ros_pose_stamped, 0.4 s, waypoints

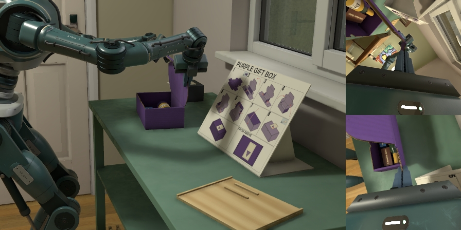R 593 -159 182, 1 56 -83, 100 0 1, 2. L 565 115 238, 16 -98 -11, 59 0 81, 2. Base. Camera 205 -1876 581, 19 94 -28, 98 -19 2
right_pose: {position: {x: 0.5927, y: -0.1593, z: 0.1821}, orientation: {x: -0.673, y: -0.678, z: -0.212, w: 0.205}}
right_gripper: {position: 0.0019}
left_pose: {position: {x: 0.5647, y: 0.1151, z: 0.2376}, orientation: {x: 0.691, y: 0.283, z: -0.152, w: 0.648}}
left_gripper: {position: 0.0017}
base: {forward: 0.0000, left: 0.0000, turn_left: 0.000}

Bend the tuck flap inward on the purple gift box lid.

right_pose: {position: {x: 0.5929, y: -0.1593, z: 0.1824}, orientation: {x: -0.674, y: -0.677, z: -0.211, w: 0.207}}
right_gripper: {position: 0.0000}
left_pose: {position: {x: 0.5595, y: 0.1140, z: 0.2278}, orientation: {x: 0.710, y: 0.172, z: -0.047, w: 0.682}}
left_gripper: {position: 0.0000}
base: {forward: 0.0000, left: -0.0001, turn_left: 0.000}
